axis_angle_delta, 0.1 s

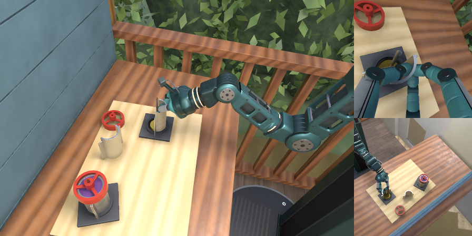R 576 16 121, 62 -35 -70, -51 -86 -2, 0, tips 0 -11 152, 5 3 150, -6 3 150. Base. Camera 371 549 711, 19 -63 -75, -93 -36 6

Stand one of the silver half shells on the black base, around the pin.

position: 0.0 0.0 -0.1; rotation: 0.29 0.96 -0.01 0.1; thumb: 0.0 0.1 0.0; index: -0.1 0.0 0.0; middle: 0.1 0.0 0.0
base: 0.0 0.0 0.0
